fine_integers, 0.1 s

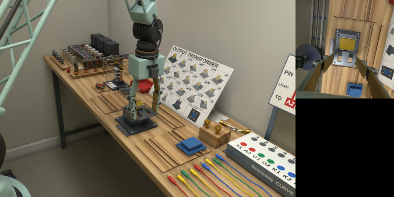R 651 279 101, 1 0 -100, 100 0 1, 95. Camera 104 -513 639, 52 73 -45, 83 -56 5
65121,27868,10056,22232,22132,50,9538

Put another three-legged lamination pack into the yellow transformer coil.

65122,28441,9852,22188,22074,-14,8966
